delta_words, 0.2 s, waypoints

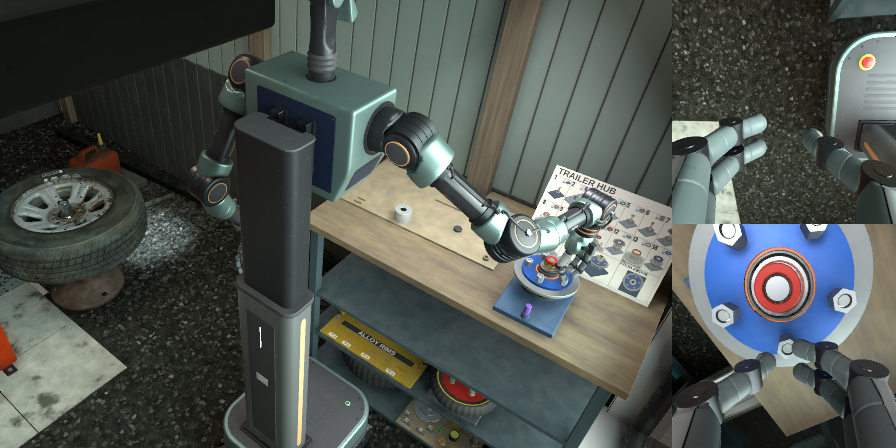R 709 1023 1131, 0 100 0, 90 0 44, 13, tips 0 -15 146, 12 15 147, -12 15 147. L -234 1368 1434, -11 99 6, 73 12 -67, 30, tips 0 24 145, 12 -23 147, -12 -23 147. Base. Camera 2028, 4 62 79, 100 -6 0

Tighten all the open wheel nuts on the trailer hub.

R right 4 up 18 away 4 ccw 3 open 9t500494500i500505500m500505500 L right 0 open 1t500500500i500500500m500500500 B500500500
